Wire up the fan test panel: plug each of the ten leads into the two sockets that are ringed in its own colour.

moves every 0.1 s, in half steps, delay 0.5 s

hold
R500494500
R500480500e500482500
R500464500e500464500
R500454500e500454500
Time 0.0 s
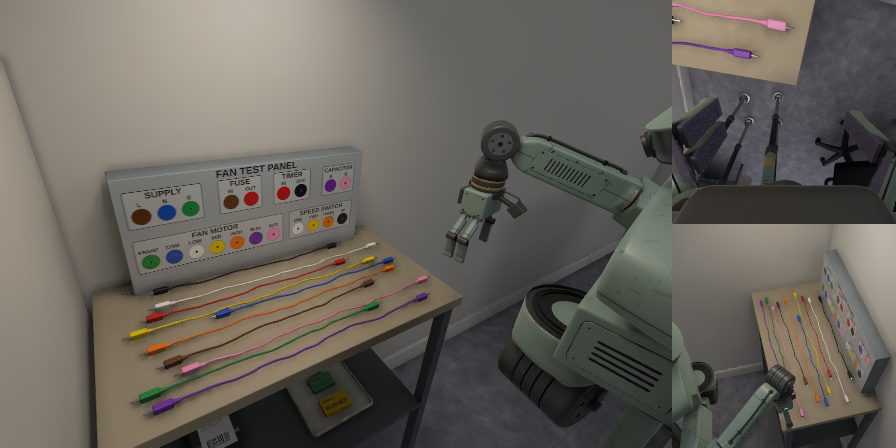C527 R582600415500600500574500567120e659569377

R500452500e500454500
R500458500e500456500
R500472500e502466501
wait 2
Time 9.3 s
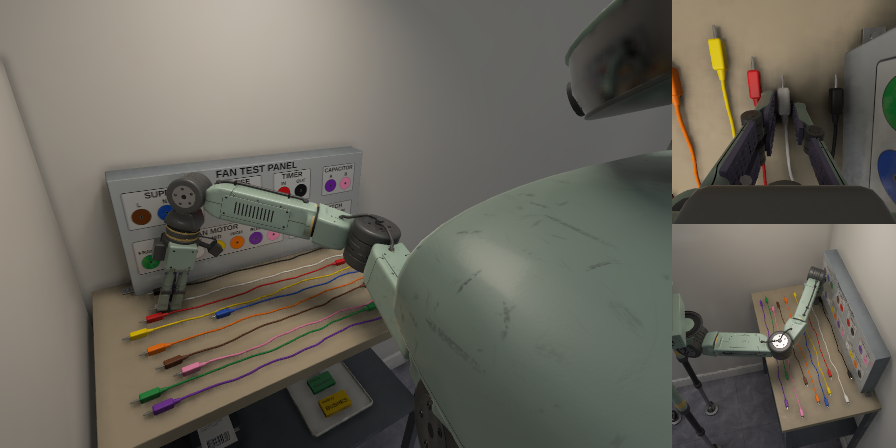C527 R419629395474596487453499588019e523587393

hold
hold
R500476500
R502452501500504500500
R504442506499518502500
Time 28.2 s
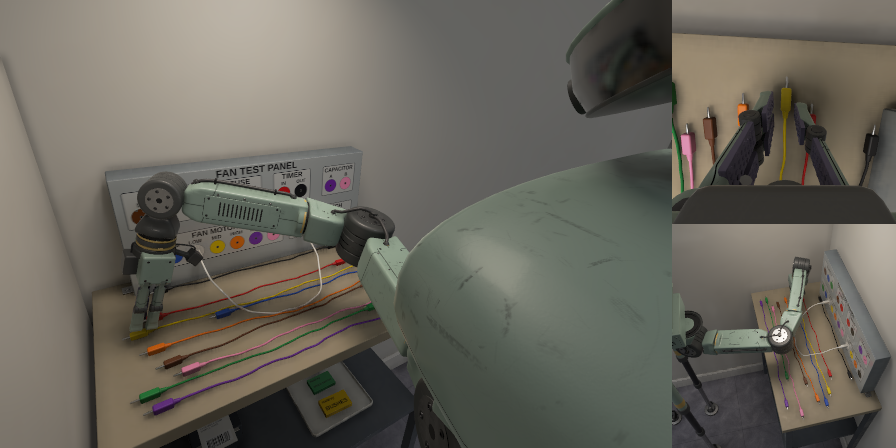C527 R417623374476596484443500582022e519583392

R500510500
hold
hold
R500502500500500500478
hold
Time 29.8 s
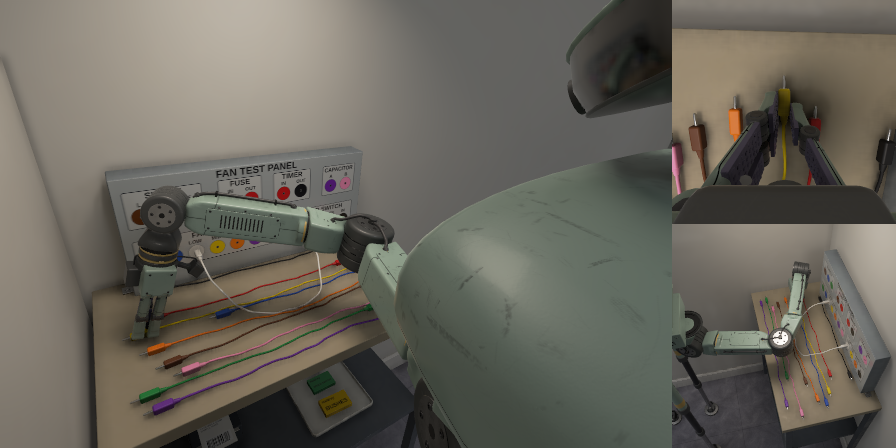C527 R416629374475596484445500583012e520587392

R533460552500560500500e545466505
R536468559500564500500e547468504
R535472557500562500500e540470501
R536474559500564500500e539468499
R538476560500564500500e535468497
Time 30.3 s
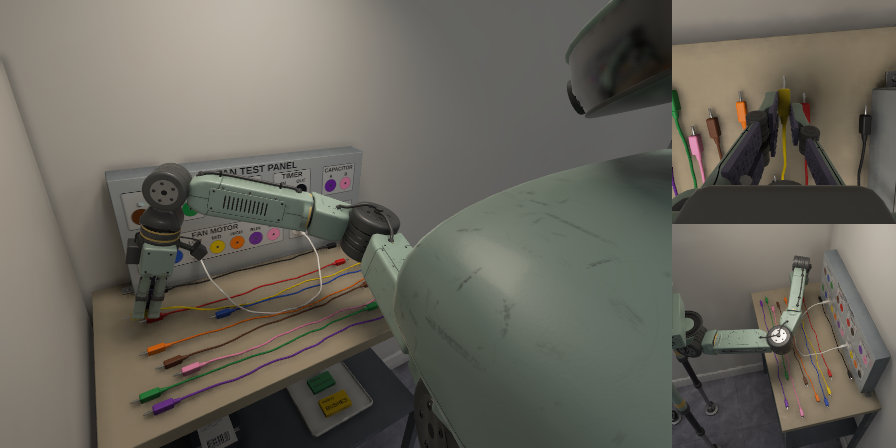C527 R418619376474596487454499589012e522580392

R539480558500564500500e531472496
R538482560500564500500e523472495
R539488563500566500500e521474495
R540494561500564500500e517478495
R541506559502560501500e516486497
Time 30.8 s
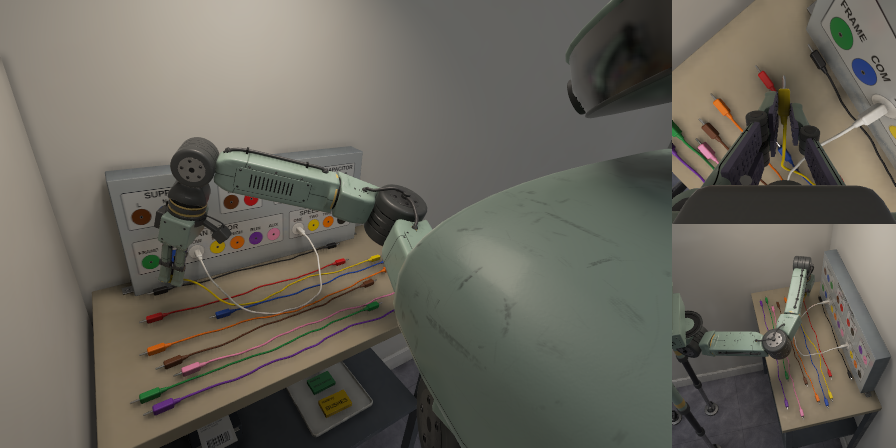C527 R428608392471595504513500599012e533571393

R535516552502552501500e513492498
R522530533500534500500
R510536514501516498500
R501528503
hold
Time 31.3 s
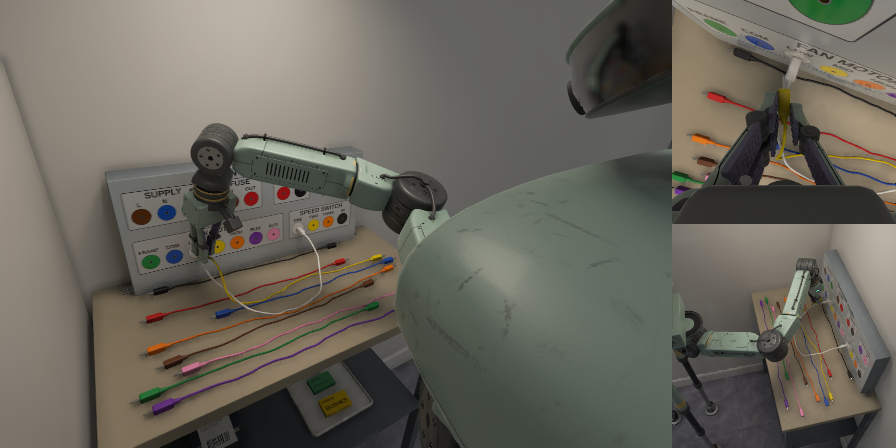C527 R437604406476595518562500578012e540565392

hold
hold
hold
R499500504
R497498508499502502500
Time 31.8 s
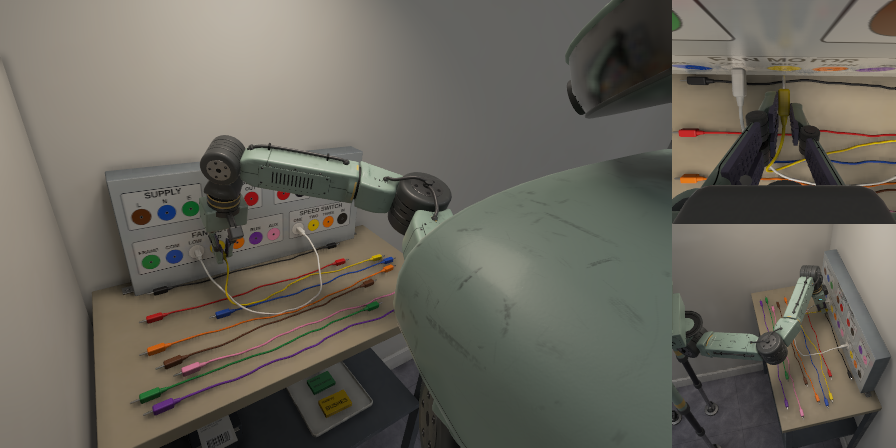C527 R443611416484595526584499554012e542565392

R495500509
R495500509500500500500
R495500509
R495500509
R493502508
R492502510502500501500
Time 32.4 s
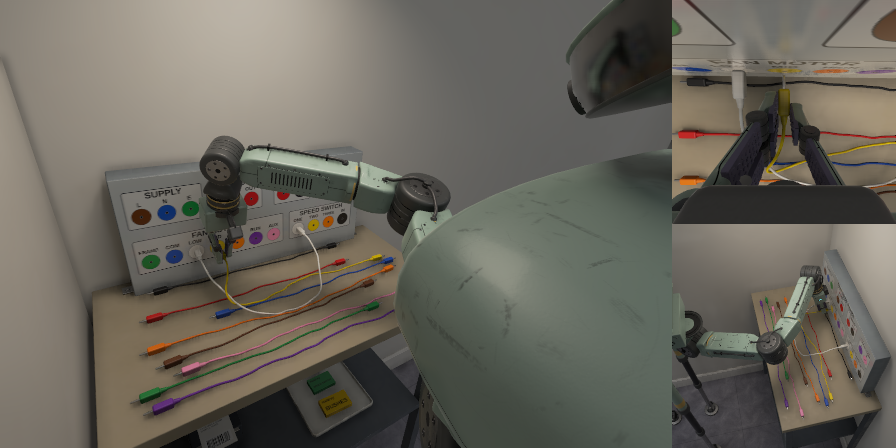C527 R443611416484595526584500554012e542566392

R492502510503500503500
R492504510505500504500
R492504512505500504500
R491504514505500504500
R490504518507500505500
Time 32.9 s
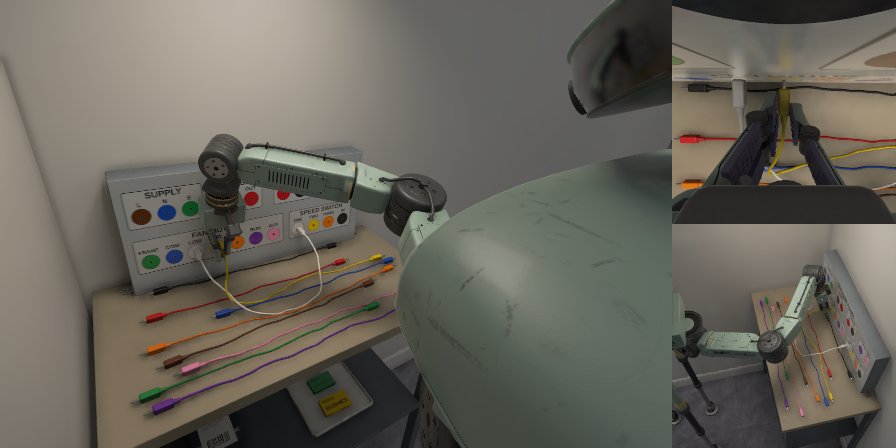C527 R442611418484595525584499554012e540566392

R488504517507500505500
R490504516
R491504514
R494504511501500503500
R496502505499500502500
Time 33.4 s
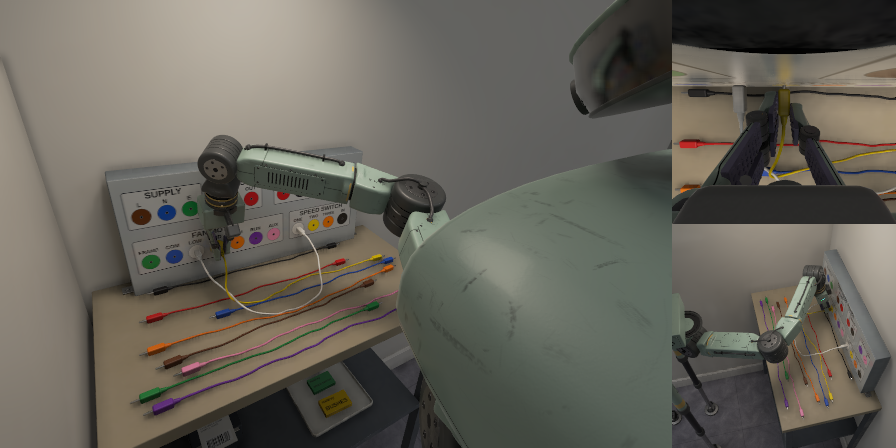C527 R441611419484595527585499553012e540567392

R499500502496500499500e499494497
R500500500496500499500
hold
hold
hold
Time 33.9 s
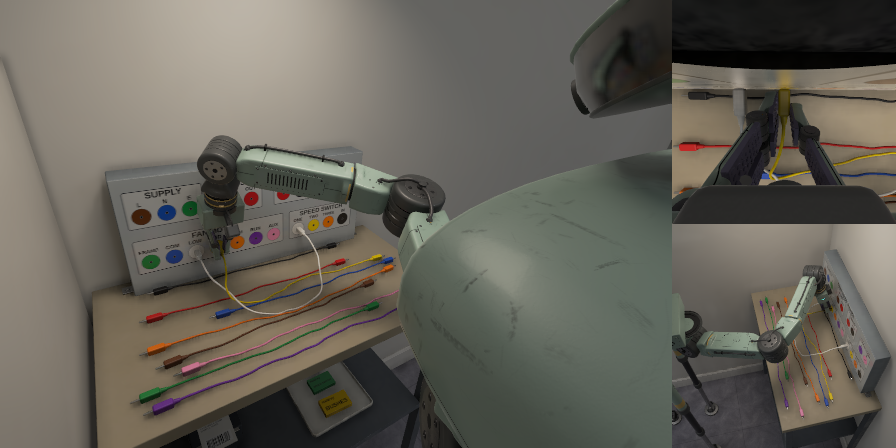C527 R441611420483595528584499554012e539567392

R501502498
hold
hold
hold
R501502498498500499510
hold
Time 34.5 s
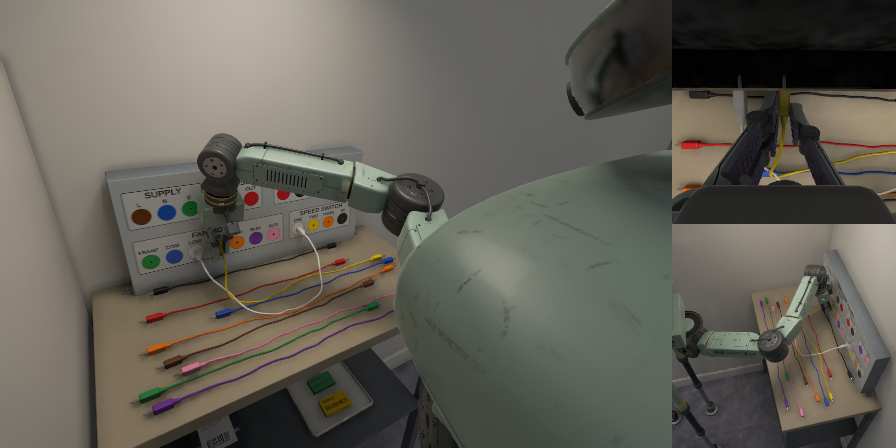C527 R441611420484595526584500554012e539566392

hold
hold
R504488501
R508468503500504500500
R530460511500516500500
R564472523502532501500e542474494
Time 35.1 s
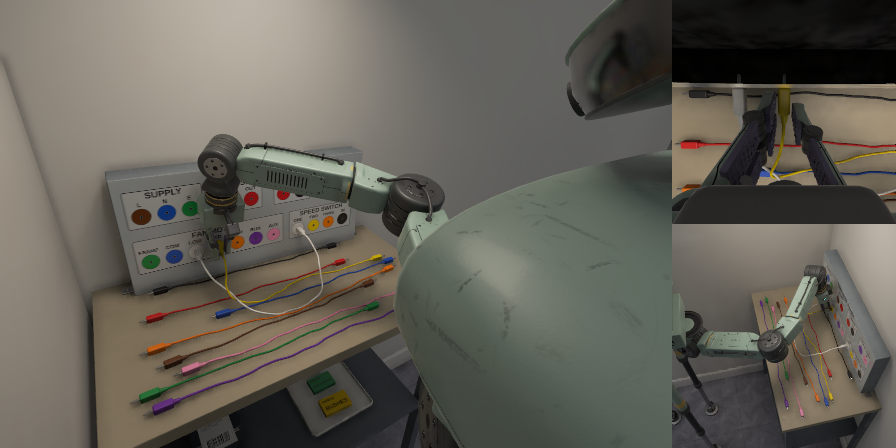C527 R441611420484595526584500554020e539566392

R596488534502548501500e564476493
R617496541502560501500e575480491
R627500543503566499500e577484487
R631500544503566499500e573488485
R633502545503566499500e570488482
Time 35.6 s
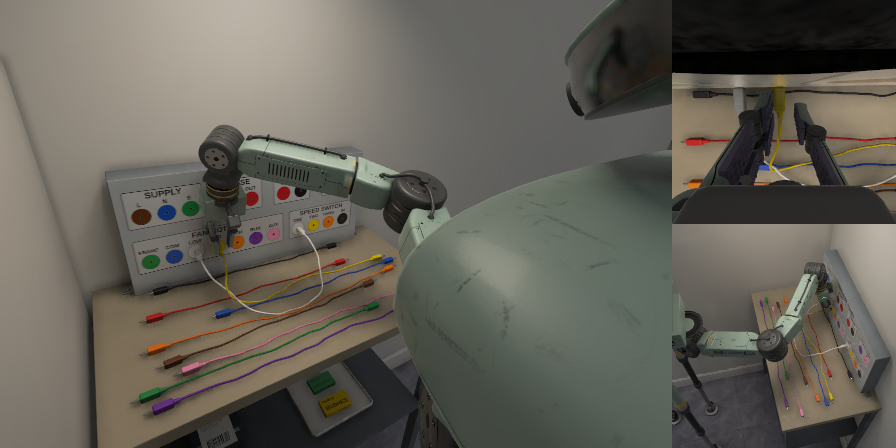C527 R443606421485595527587500549022e541564391

R630504546503568499500e562488481
R629512543503568499500e555492481
R629520543503568499500e550498484
R627530543501566496500e545506486
R621538541501564496500e537512490
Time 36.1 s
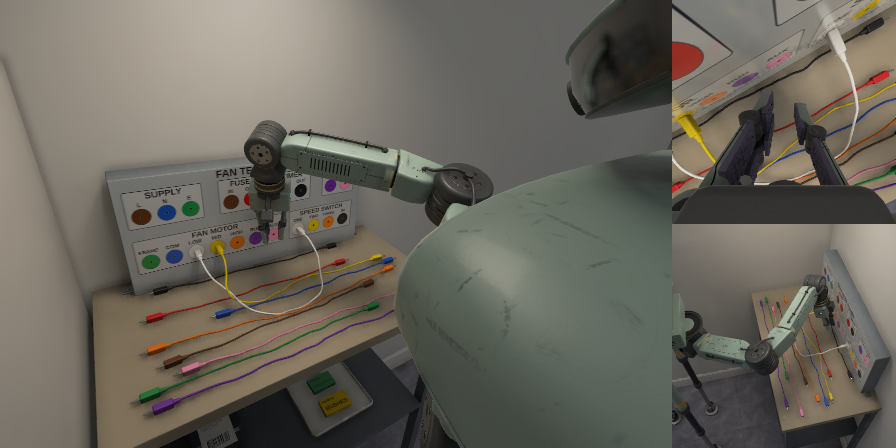C527 R470604430498594533600500505022e560559388

R616546539501564496500e534518493
R612550537503562497500e529522495
R591548530501550496500e522522497
R559542519501534498500e513520500
R530530511501518498500
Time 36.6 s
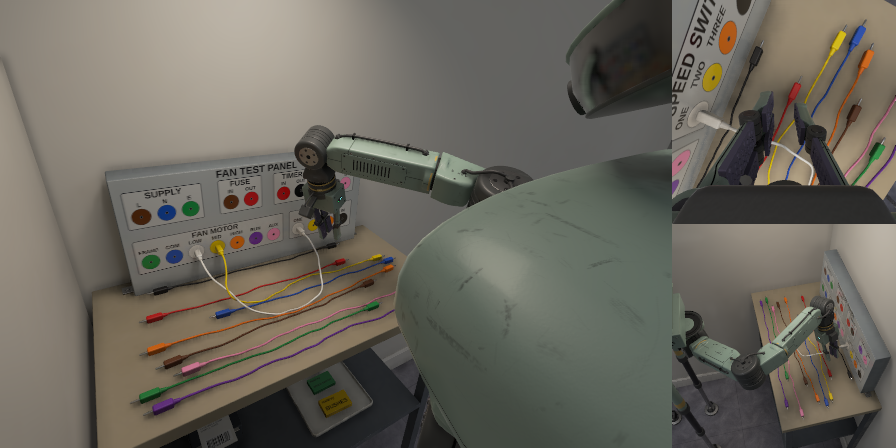C527 R508608442520594528581500441022e575558384

R509514503
hold
hold
hold
hold
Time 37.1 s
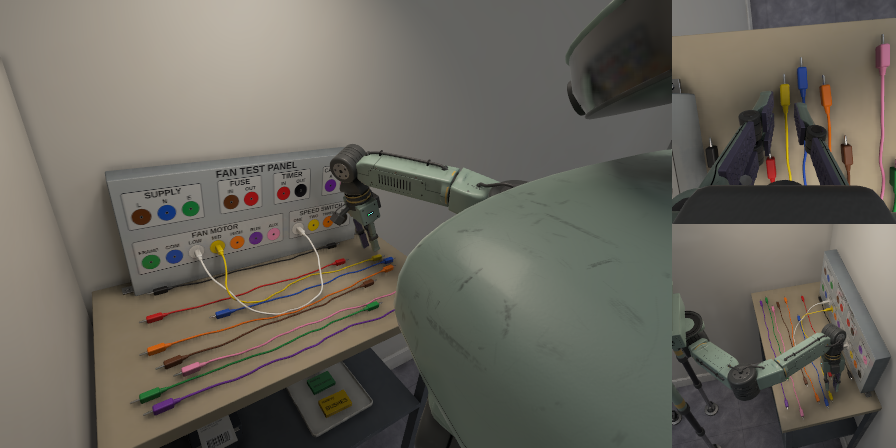C527 R533621451534593516544499410022e582564383

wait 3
R500512500
R500526500500498500500
R500530500
R500524500500498500500
R500516500
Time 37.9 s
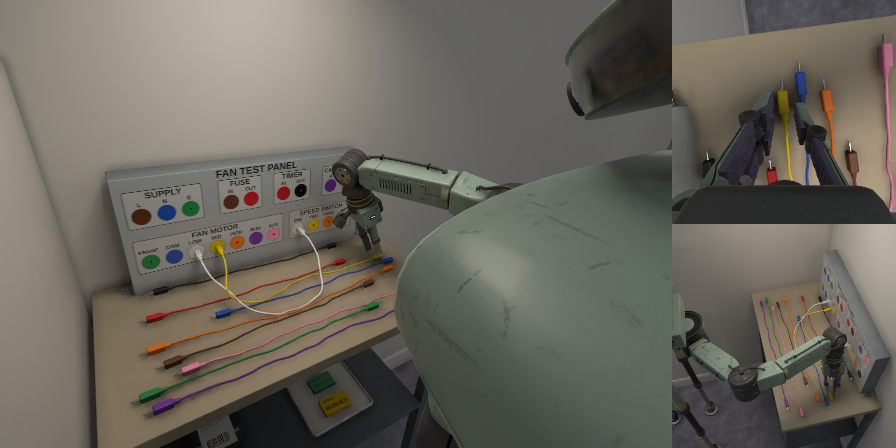C527 R535622451535593515542499409022e582564383

R500510500
hold
hold
R500502500500500500478
hold
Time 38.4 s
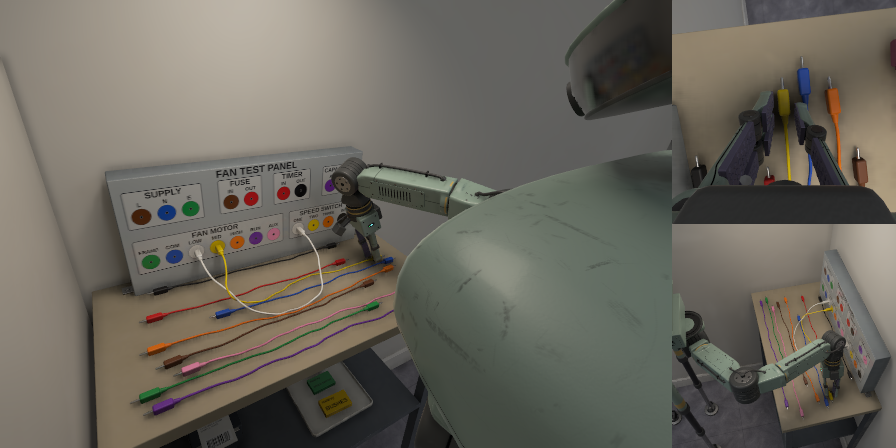C527 R535628451534593516543499410022e583567383

hold
hold
hold
hold
hold
hold
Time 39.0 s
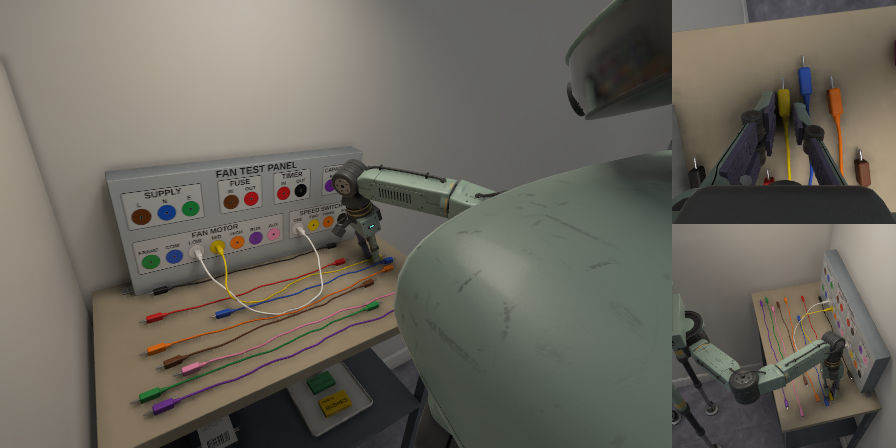C527 R535629451534593516543500410019e583568384

R496478501500494500500
R489458500500484500500
R477452500500466500500e503474491
R466462499500448500500e508476488
R460472501500438500500e512486489
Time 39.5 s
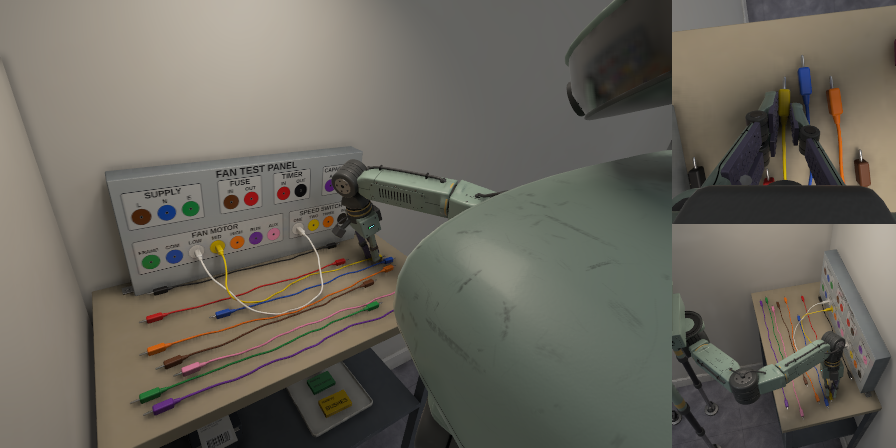C527 R535629451534593516543500410012e583568384

R455476501500436500500e514494490
R455478501500438500500e511496493
R455478501500436500500e511498493
R456476499500436500500e513502494
R454476499502436501500e512506496
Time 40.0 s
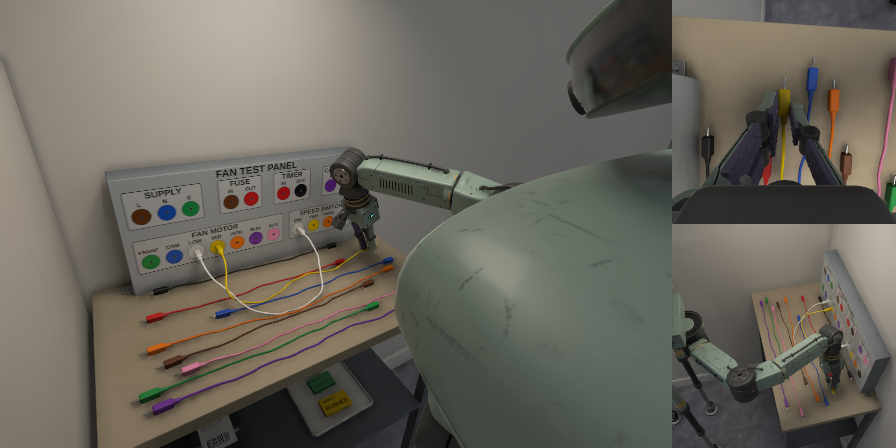C527 R531621451531593522558500419012e584563382

R454478499502436501500e510508497
R454478499500436500500e506512500
R456476499499436502500e503514503
R456476499499438502500e500516506
R454482499500438500500e495518509
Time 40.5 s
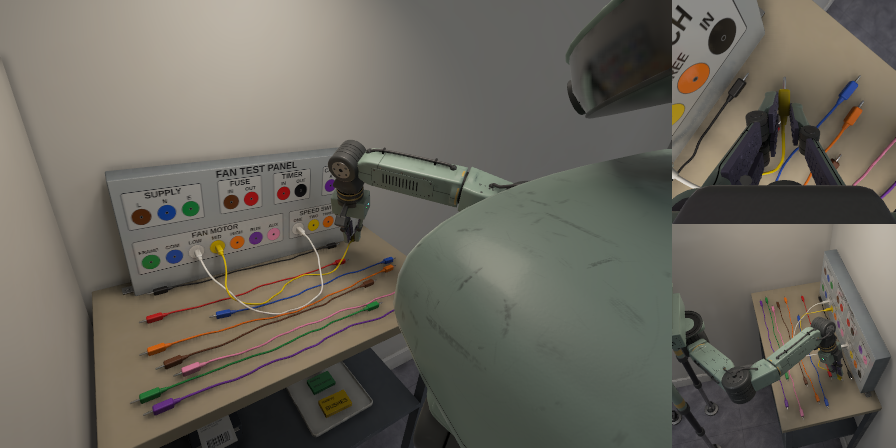C527 R518614451512592536595499470012e587562380

R456492499502442501500e489522513
R466512499502460501500e494526511
R483528500500480500500e500524506
R494524500500494500500e501512503
hold
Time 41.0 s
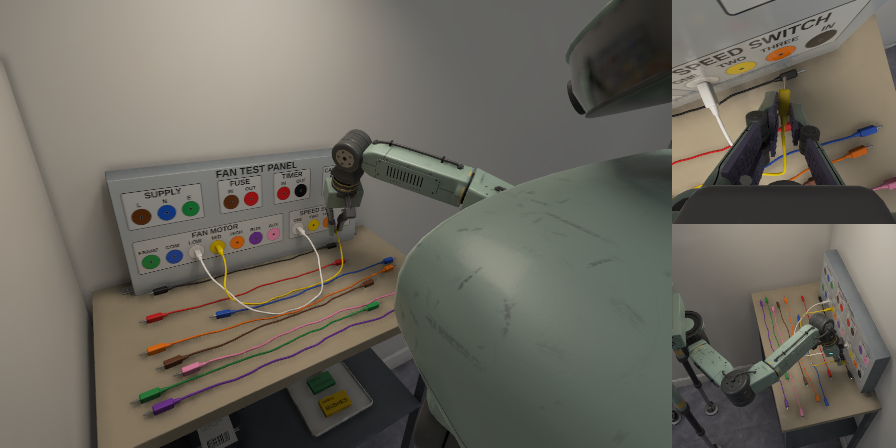C527 R507608451492592537598500522012e588565380

hold
hold
hold
hold
R499500502
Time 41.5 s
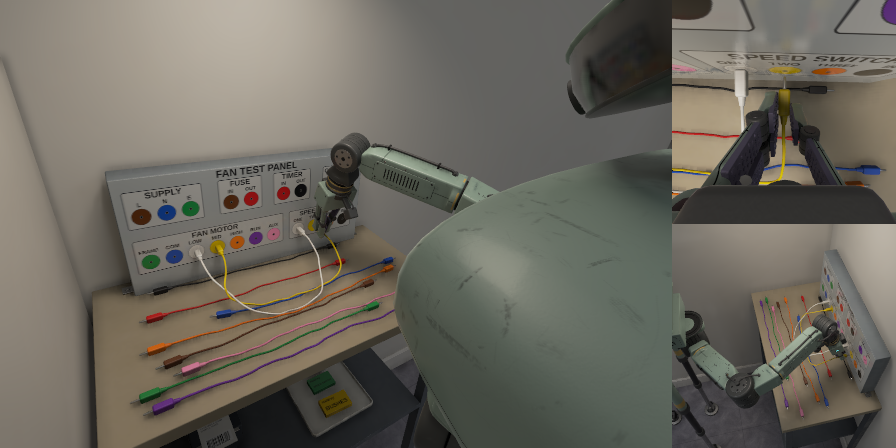C527 R499611451479592532583500555012e586571383

R498500506
R497500508
R495500509
R493500508
R493500508
R495500509
R495500509
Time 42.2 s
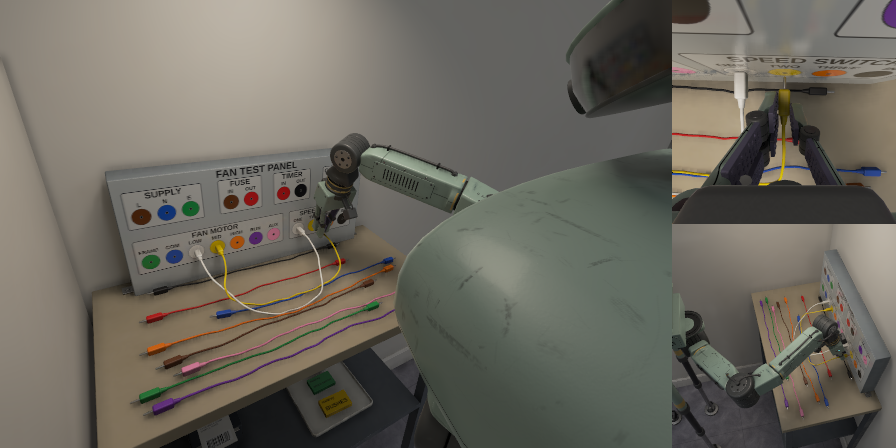C527 R499610452479592533584500555012e586570383

R495502509504500501500
R495502509
R494502511505500504500
R492504512505500504500
R491504514505500504500
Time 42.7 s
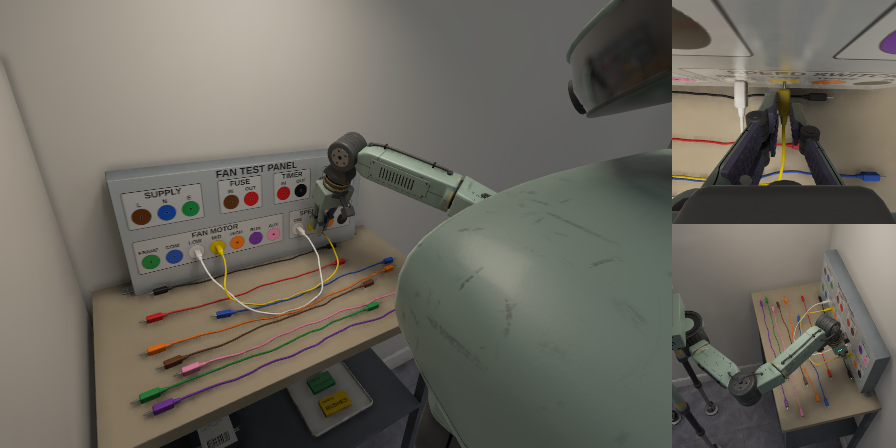C527 R497610454479592532584500555012e584571384

R491504514507500505500
R491504514
hold
R493504513502500501500
R495504507500500500500
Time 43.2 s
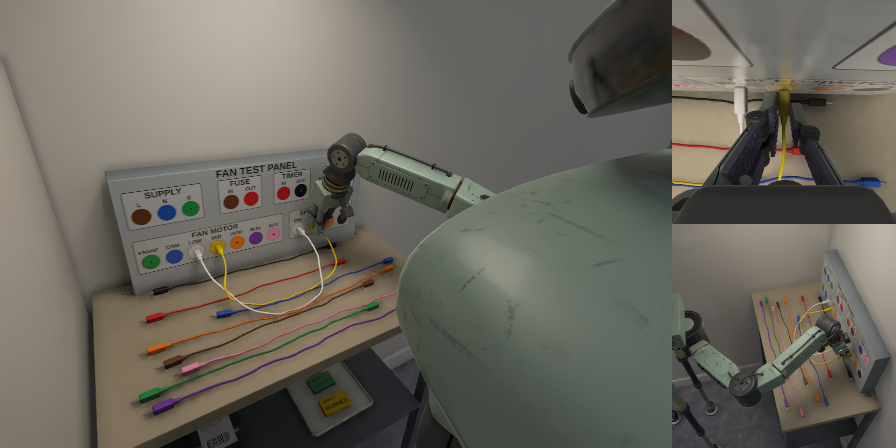C527 R497611455478591534584499555012e584572384

R499502504498500499500
R500502500496500499500
R501502498497500497500
hold
R501502498498500499500
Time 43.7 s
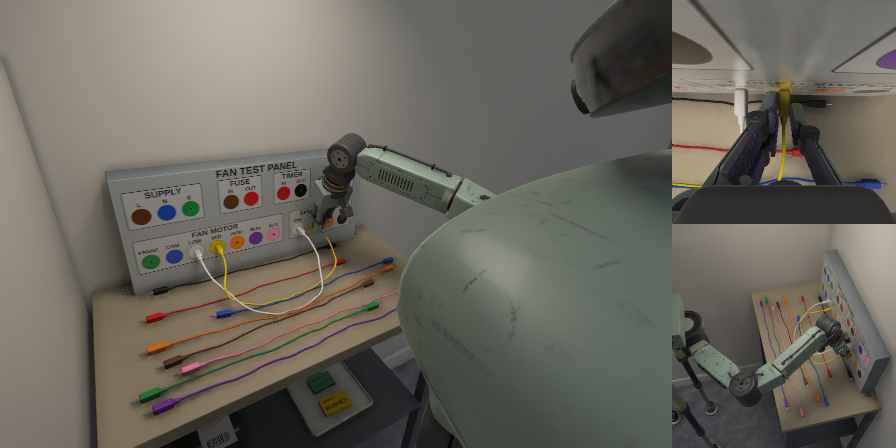C527 R496610455478591535584499555012e584572384

hold
R501502498498500499510
hold
hold
hold
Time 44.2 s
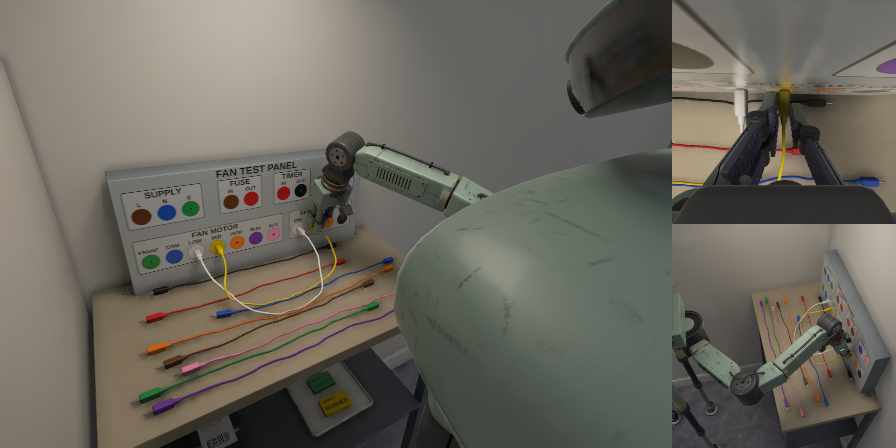C527 R496610455479592533584499555012e583571385

R500496500
R497478497498498499500e497484497
R490462486498492499500e492476497
R470466460500480500500e494482498
R449484433498468499500e493494502
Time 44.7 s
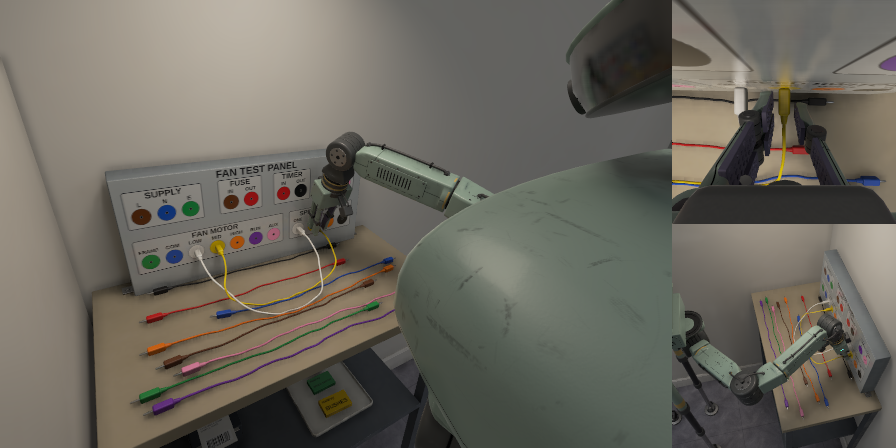C527 R497611455479592533584500555022e583571385

R431494412499456497500e487500506
R423500399499450497500e481508510
R417504392497448497500e474510514
R419506393497448497500e464510517
R417508392497446497500e457512519
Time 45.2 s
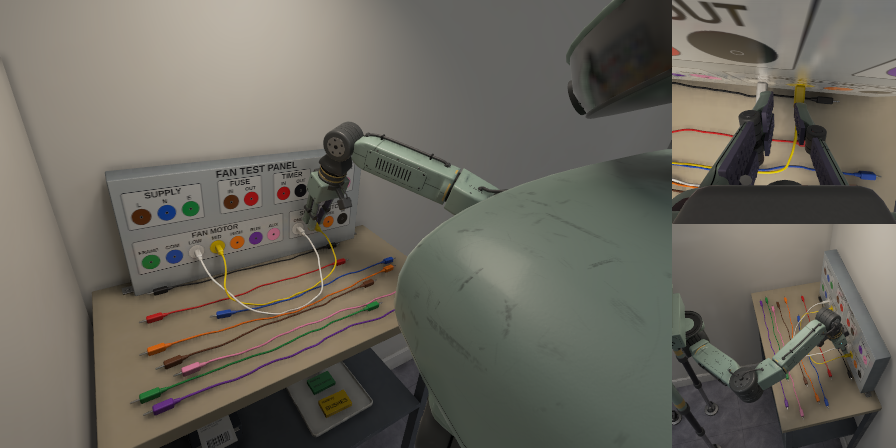C527 R492605449476592530578500563022e582568384

R421508394497446497500e451510519
R418510390497444497500e440506519
R418512390499446497500e434508519
R419516393499446497500e426512518
R421520394499446497500e420516516
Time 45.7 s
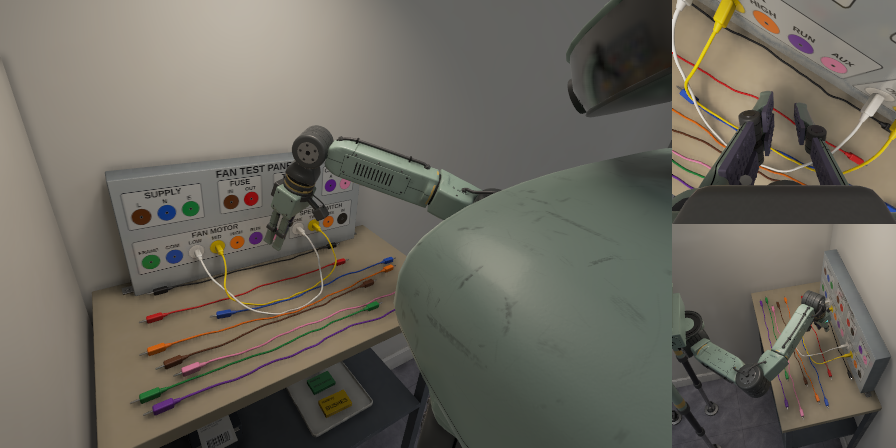C527 R472605422469594516542499591022e576569387

R421530394499446497500e411518513
R423536399501448498500e410520509
R428542403501448498500e408522503
R435544413501454498500e413526499
R453544435500466500500e439522498
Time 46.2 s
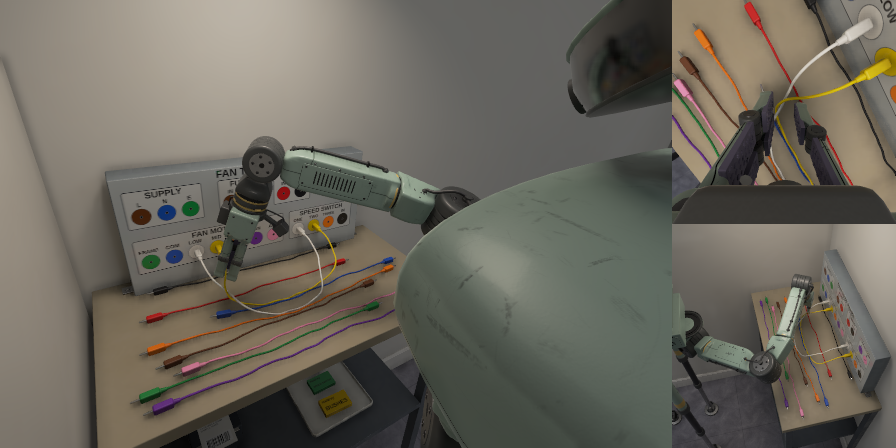C527 R452608397468595500499499600022e560571392

R473538463500480500500
R490522486
R497506497500498500500
hold
hold
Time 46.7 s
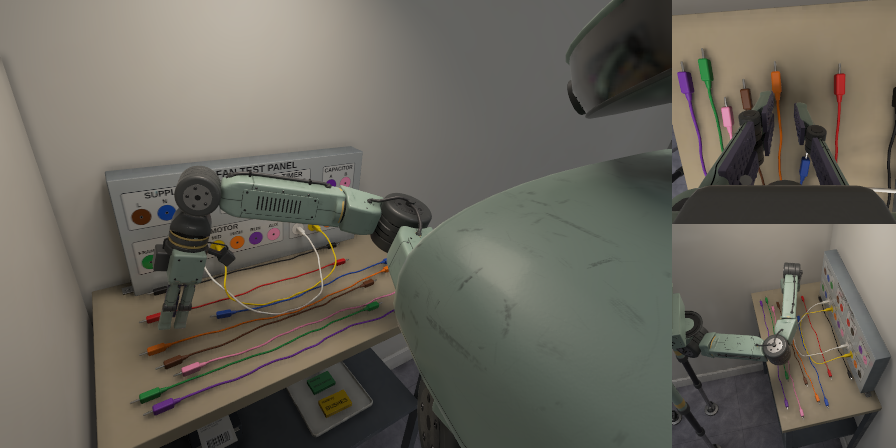C527 R432617370474596486453500588022e536577394

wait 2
R499514502
R497526501500502500500
R499530502
R500524500
R500516500
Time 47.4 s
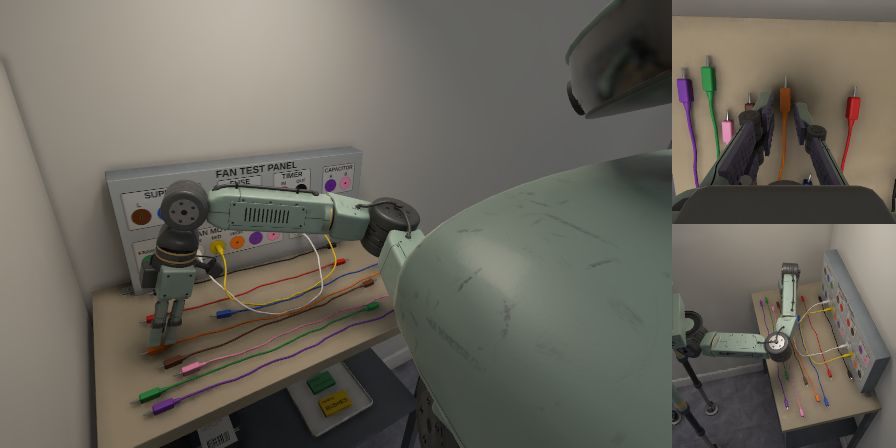C527 R429623365476596484445500583022e531579394

R500508500
hold
R500502500500500500478
hold
hold
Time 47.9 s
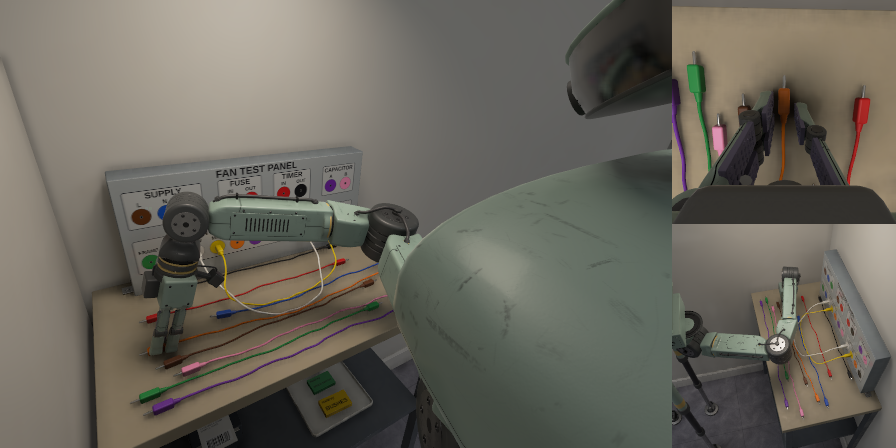C527 R429628366476596484446500584022e531582394

hold
hold
hold
hold
hold
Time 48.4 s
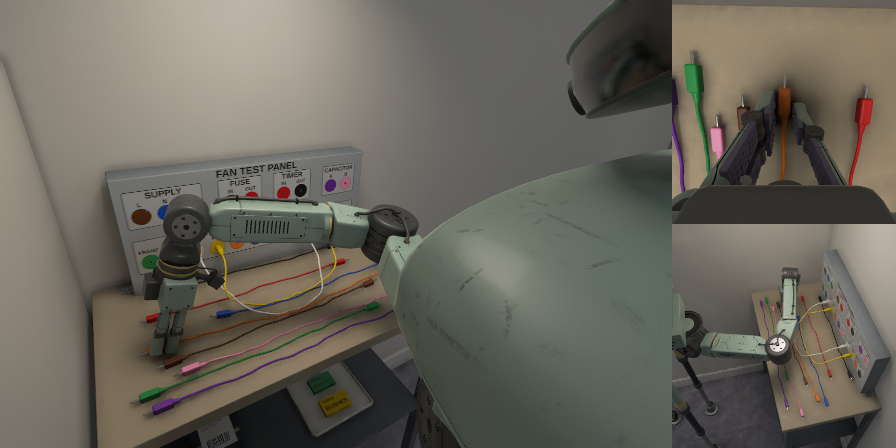C527 R429629366476596484446500584015e531583394

R500476500
R501450504500504500500e505470498
R508434520500518500500
R518434540500536500500
R527446562500552500500
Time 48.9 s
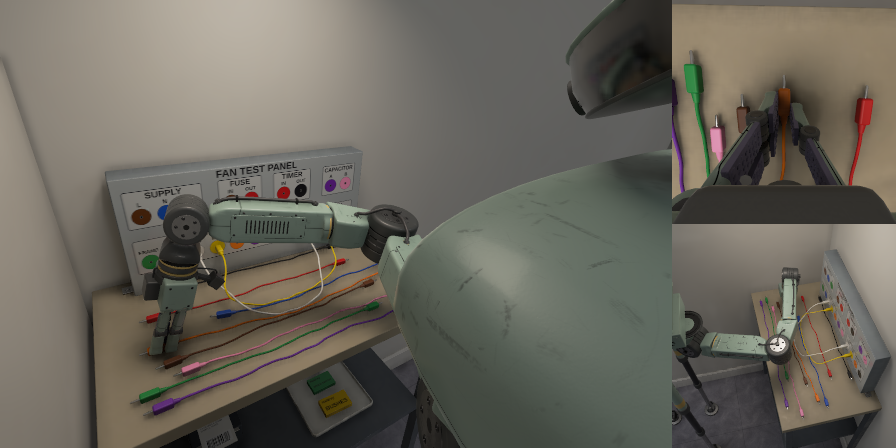C527 R429629366476596484446500584012e531583394

R531460575500560500500e552460497
R533468580500564500500
R535468580500566500500
R535472582500566500500
R535476580500566500500e533466490
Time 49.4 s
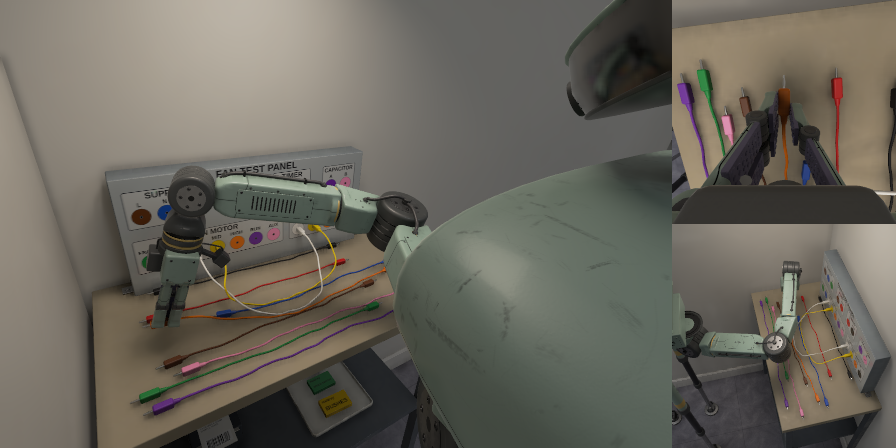C527 R430617370474596488457500590012e534576394

R535482582502564501500e529464489
R538484585502566501500e527468488
R538490584500564500500e516476491
R538494584500564500500e512478491
R535504576502560501500
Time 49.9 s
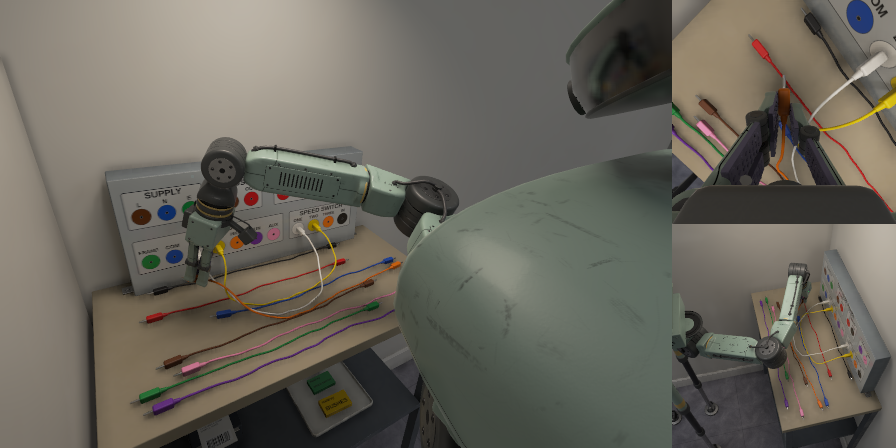C527 R440607392471596505519500598012e546567392

R531516568503552499500e501508503
R521530543501532498500e496532511
R508538520500516500500e500534511
R501526504
hold
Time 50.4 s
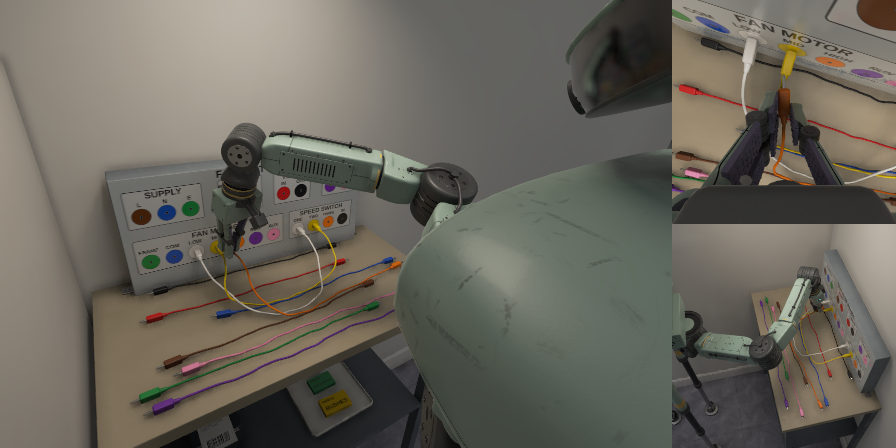C527 R450604414479595521571500571012e551560390

R501500498
hold
hold
R497500503
R494500506500502500500
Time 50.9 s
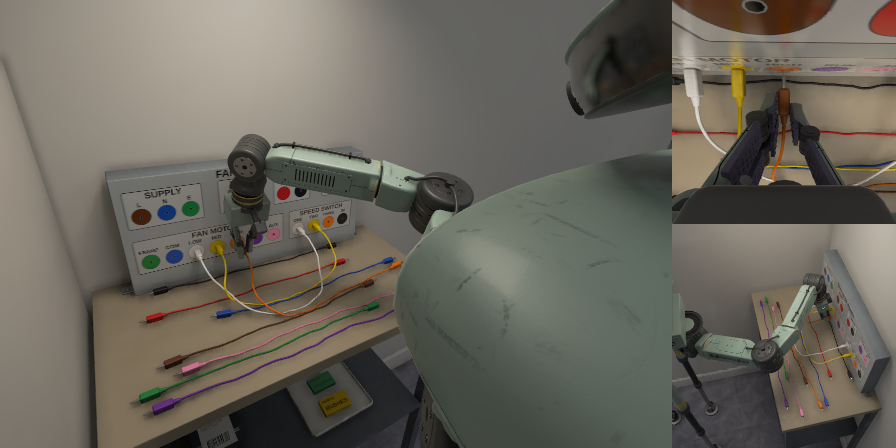C527 R454611422484595525584500554012e552564391

R493500508
R495500509
R495500509
R495500509
R495502509
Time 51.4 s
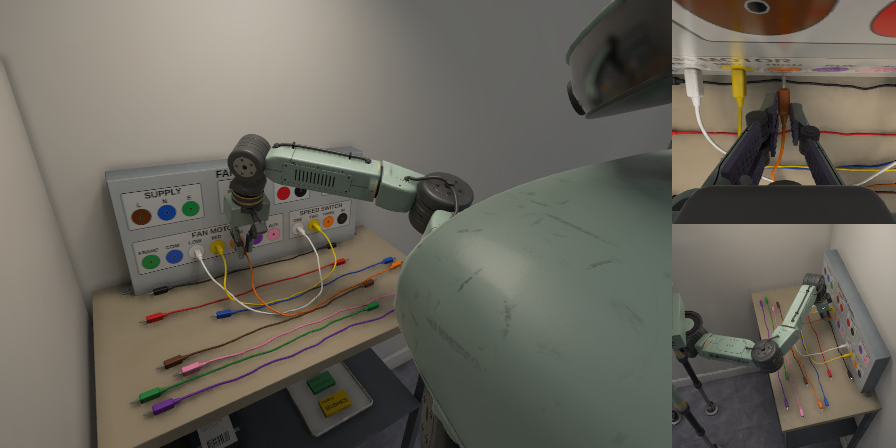C527 R453611423484595525584500554012e552565391

R494502511502500501500
R492502510503500503500
R492502510503500503500
R492504512505500504500
R491504514
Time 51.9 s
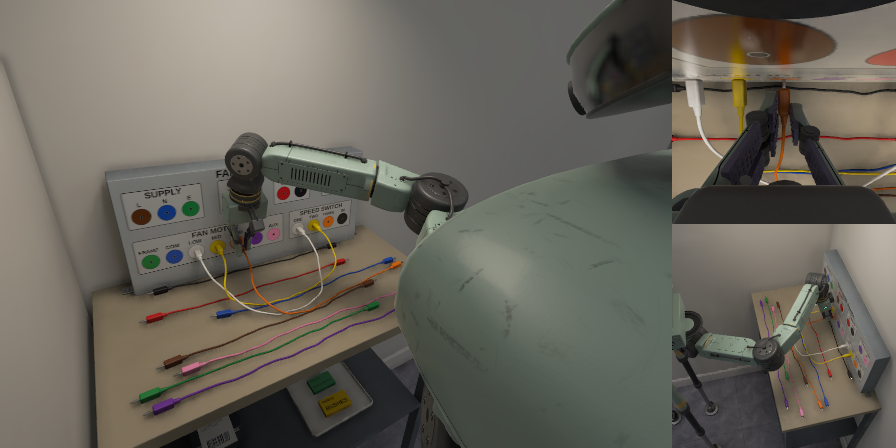C527 R452611425484595525585500553012e549565392

R490504516507500505500
R490504518507500505500
hold
hold
R494504511501500503500
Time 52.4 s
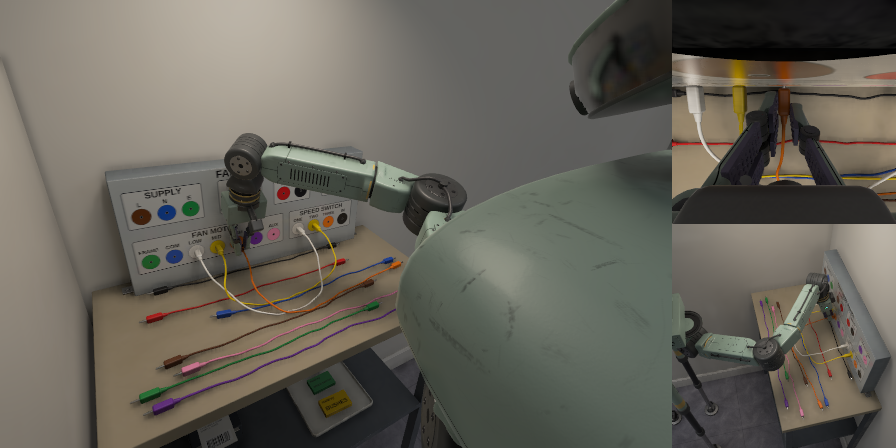C527 R451611426484595527585500553012e549565392

R495502507498500499500
R499500502496500499500
R500500500496500499500
hold
hold
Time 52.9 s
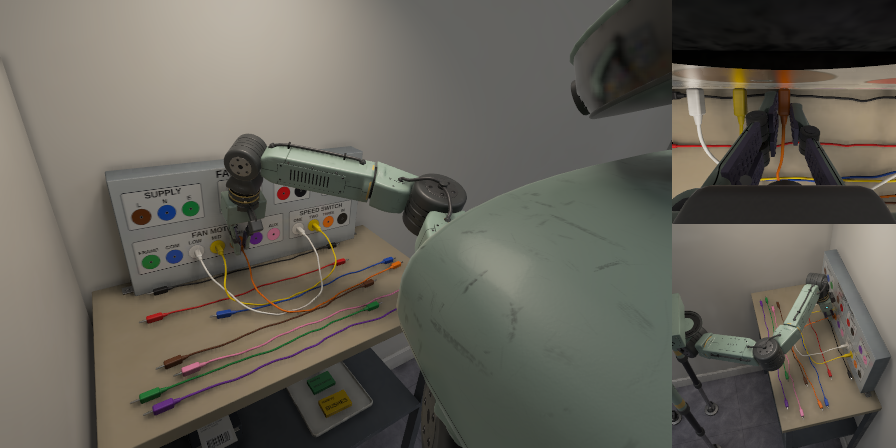C527 R451611426483595528585499553012e549566392

hold
hold
R500502500500500500510
hold
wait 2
R503488499500502500497
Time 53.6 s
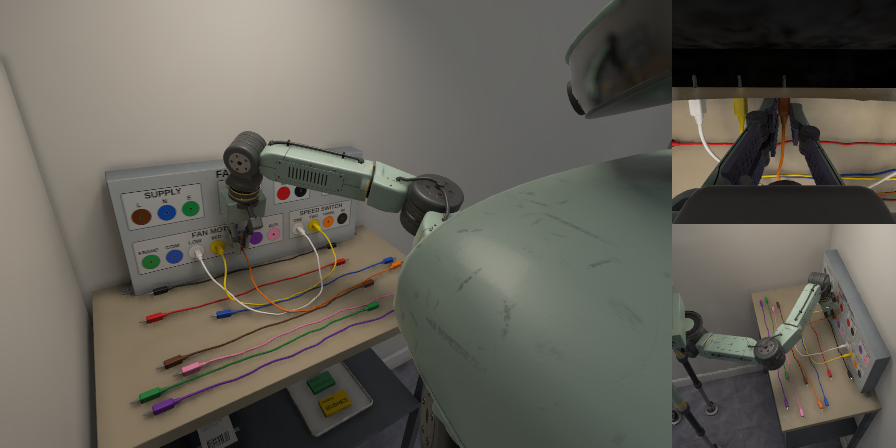C527 R451611426484595525585500553012e548566392

R508468501500504500500e502478494
R530460504502512501500e520472490
R562470511503524503500e551478488
R596488517503538503500e577484485
R622498522503548503500e594486480
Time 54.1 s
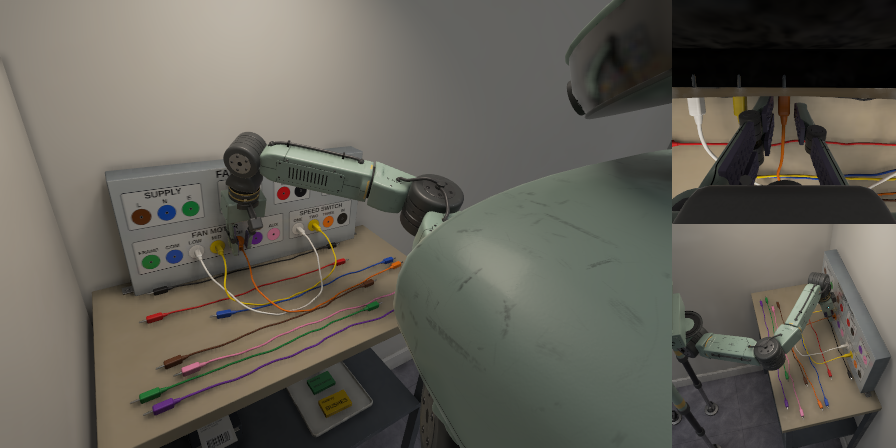C527 R451611426484595525585500553022e548566392

R630502522505552504500e596488474
R636502523506554502500e596488468
R636506523506554502500e587488463
R634510522506554500500e582492461
R634516522506554500500e573496460
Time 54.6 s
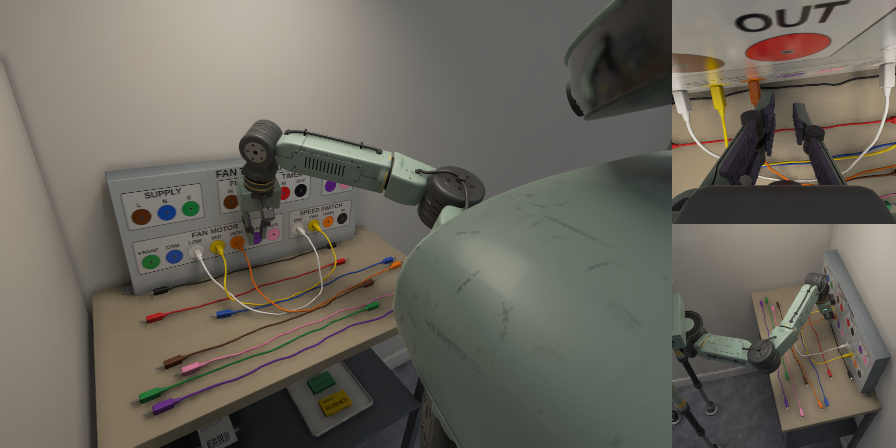C527 R460604428486595529591500542019e558561389

R632522521506554500500e567498460
R628530522507554498500e559502464
R626536521505554498500e552506467
R627542519505554498500e547510470
R619544518505550498500e540510472
